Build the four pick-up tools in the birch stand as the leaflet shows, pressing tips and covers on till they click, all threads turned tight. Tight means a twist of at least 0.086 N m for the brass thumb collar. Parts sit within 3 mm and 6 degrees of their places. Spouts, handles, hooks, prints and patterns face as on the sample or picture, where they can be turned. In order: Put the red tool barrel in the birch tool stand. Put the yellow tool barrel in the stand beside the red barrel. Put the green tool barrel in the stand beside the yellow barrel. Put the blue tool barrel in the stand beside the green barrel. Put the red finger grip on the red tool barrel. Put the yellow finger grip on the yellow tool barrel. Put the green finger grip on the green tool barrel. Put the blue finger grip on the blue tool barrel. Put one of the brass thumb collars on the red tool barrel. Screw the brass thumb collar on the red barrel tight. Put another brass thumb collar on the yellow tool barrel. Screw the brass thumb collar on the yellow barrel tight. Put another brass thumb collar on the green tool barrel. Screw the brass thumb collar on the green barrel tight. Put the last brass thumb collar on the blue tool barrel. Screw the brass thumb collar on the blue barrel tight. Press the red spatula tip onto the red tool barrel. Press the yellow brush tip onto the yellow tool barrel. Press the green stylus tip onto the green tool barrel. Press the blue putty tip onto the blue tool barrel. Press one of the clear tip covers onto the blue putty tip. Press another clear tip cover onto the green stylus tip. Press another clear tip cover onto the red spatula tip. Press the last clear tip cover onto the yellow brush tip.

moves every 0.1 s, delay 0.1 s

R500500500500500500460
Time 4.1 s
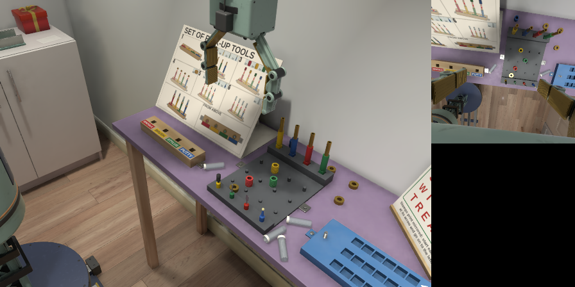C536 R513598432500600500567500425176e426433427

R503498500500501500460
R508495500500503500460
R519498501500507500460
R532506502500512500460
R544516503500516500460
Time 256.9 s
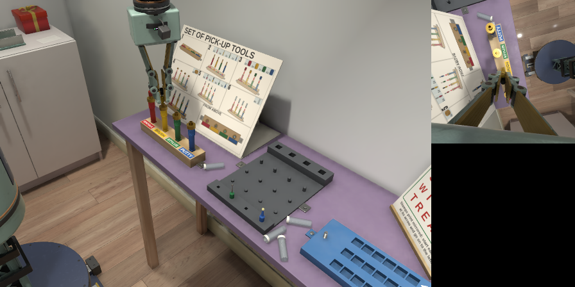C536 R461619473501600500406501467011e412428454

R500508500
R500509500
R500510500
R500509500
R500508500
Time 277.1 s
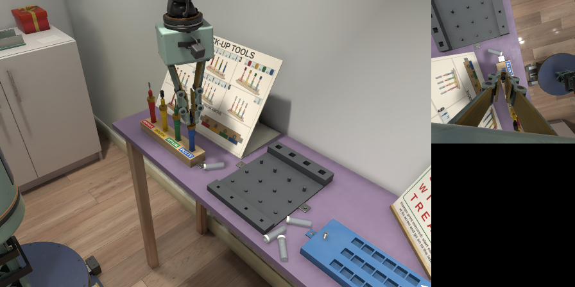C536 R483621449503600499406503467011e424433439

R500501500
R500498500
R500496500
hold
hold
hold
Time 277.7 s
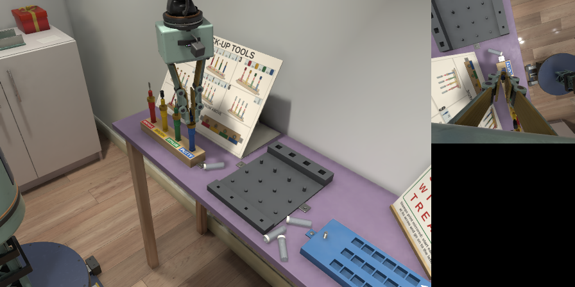C536 R483620449503600499406503467011e423432439

hold
R500502500
R500503500500500500512
R500503500
hold
hold
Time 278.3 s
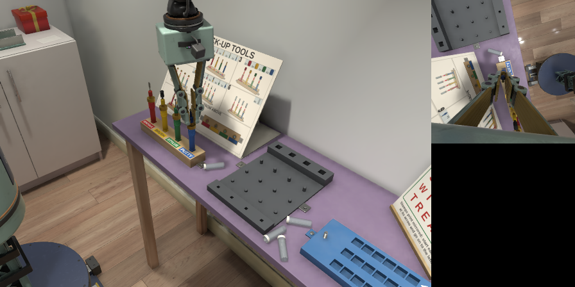C536 R483621449503600499406503467017e424433439

R500499500
R500492500
R500483500
R500475500
R501472500500499501508
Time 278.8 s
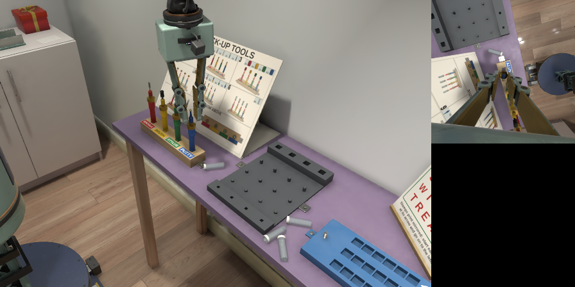C536 R483617449503600499406503467023e422431438

R504474498501493502500
R508480496501488503500
R510488493502484504500
R511493493502482504500
R511497493502481504500
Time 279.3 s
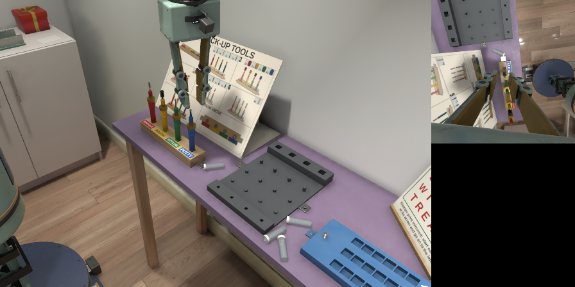C536 R486605447500600501411501454031e416427435

R511499494502481504500
R511502494501481503500
R509504494501481503500
R508505495502481504500
R509506494502481504500
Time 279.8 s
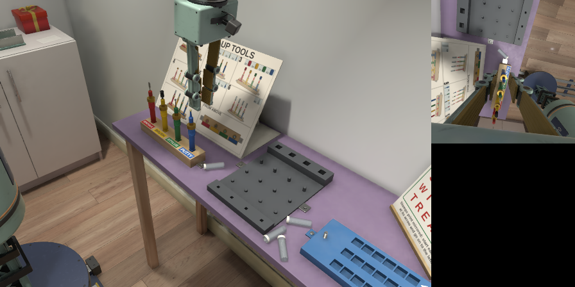C536 R491605444492600503433497426031e422431432

R508508495502481504500
R507509496501482503500
R507510496501482503500
R507511496502481503500
R507513496502481503500
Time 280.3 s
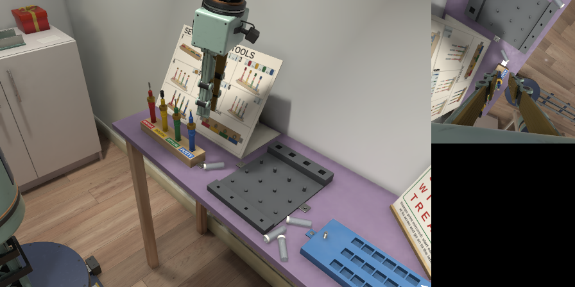C536 R495609441484599502462496408031e431437432

R507514495502481503500
R506518496501482503500
R506523496501482503500
R506529497501484503500
R505533497501486503500
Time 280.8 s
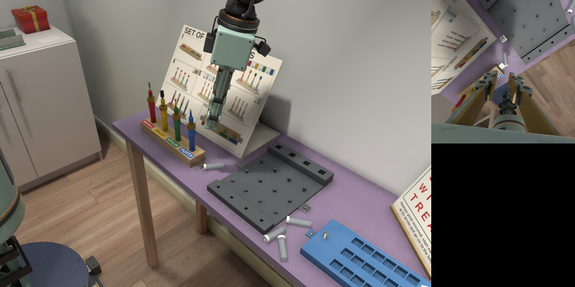C536 R498616439478598500492498400031e441446432

R504536498501489502500
R502537499501492500500
R502536499500495499500
R501533499500497499500
R501525499
